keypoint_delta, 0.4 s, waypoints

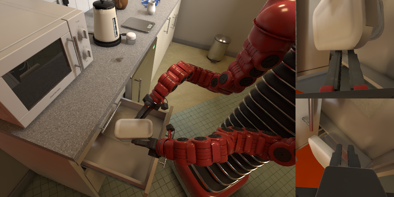R 11 644 417, -54 72 -43, 80 60 1, 11. L 10 646 308, -68 62 40, 68 74 2, 11. Camera 1466, 7 75 66, 100 -9 0

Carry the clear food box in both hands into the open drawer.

R480587506498497497505502498 L483587514497499496497499495
